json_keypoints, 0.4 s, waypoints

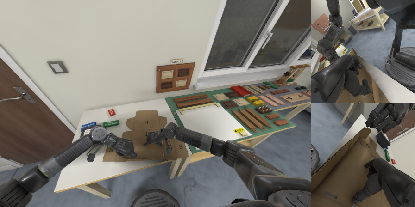R 414 -43 13, 16 -1 -99, 11 99 1, 70, tips 14 -12 123, 15 103 125, 6 43 74, -10 40 66, -21 39 60. L 329 104 87, -3 -11 -99, 34 93 -11, 20, tips 18 -22 106, 17 -71 107, 6 -43 74, -10 -41 66, -22 -39 59. Base. Camera 73 -12 709, 73 -11 -67, -15 -99 0
{"right": {"points": [394.7, -41.7, 131.5, 408.7, -87.6, 12.6, 419.1, 2.1, 13.5], "thumb": [14.2, -12.3, 122.9], "index": [14.5, 102.6, 124.7], "middle": [6.1, 43.4, 74.1], "ring": [-10.0, 39.8, 66.0], "little": [-21.2, 38.6, 59.9]}, "left": {"points": [332.7, 116.4, 206.4, 335.8, 122.6, 84.9, 322.1, 84.8, 89.4], "thumb": [17.6, -21.8, 106.2], "index": [16.8, -71.4, 107.2], "middle": [6.1, -43.2, 73.8], "ring": [-9.6, -40.6, 65.7], "little": [-21.6, -39.1, 59.3]}, "base": [0.0, 0.0, 0.000]}

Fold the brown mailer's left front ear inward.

{"right": {"points": [391.6, -44.7, 120.4, 405.2, -89.4, 1.5, 415.0, -2.1, 2.2], "thumb": [15.9, -9.5, 123.6], "index": [15.2, 103.5, 124.6], "ring": [-10.3, 39.9, 66.6], "little": [-21.0, 38.6, 59.8]}, "left": {"points": [346.3, 158.4, 205.0, 346.8, 154.2, 83.4, 344.8, 114.6, 91.5], "thumb": [17.4, -21.7, 106.0], "index": [16.5, -71.2, 107.1], "middle": [6.1, -43.2, 73.9], "ring": [-9.6, -40.6, 65.2], "little": [-21.3, -39.2, 58.8]}, "base": [-0.1, 0.1, 0.000]}
